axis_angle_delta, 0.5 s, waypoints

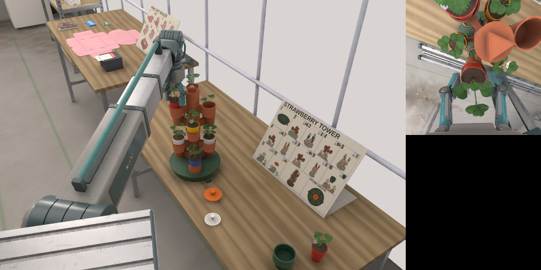R 704 -267 1067, 0 0 -100, -72 -70 0, 54. Base. Camera -430 -174 1729, 79 -14 -59, -18 -98 -2

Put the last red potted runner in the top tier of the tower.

position: 0.0 0.0 0.6; rotation: -0.73 0.68 0.10 0.3; gripper: 7.8
base: 0.0 0.0 0.0
